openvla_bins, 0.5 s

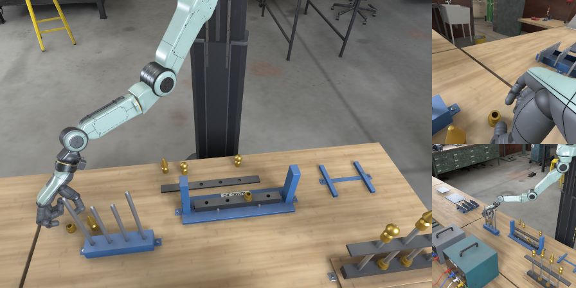R -473 244 945, 27 89 36, -82 41 -41, 22, tips 22 28 129, 22 85 131, 8 52 89, -13 49 80. Camera 881, 1 -70 -72

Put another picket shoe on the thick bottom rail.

128 129 128 128 128 128 49 128 128 128 128 128 128 128 128 128 128 128 128
